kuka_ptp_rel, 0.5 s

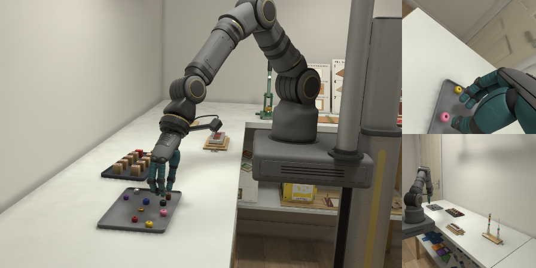R joints -41 37 15 95 10 14 -28, 352 453 864, 0 0 -100, 36 93 0, 20, tips 13 23 105, 20 56 106, 6 56 106. Torso joints 517. Base. Camera 181 1262 1174, 12 -97 -23, -99 -13 3

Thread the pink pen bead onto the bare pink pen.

PTP_REL {A1 0.31, A2 -0.07, A3 0.21, A4 0.22, A5 0.00, A6 -0.09, A7 -0.17}
GRIP(20.3)
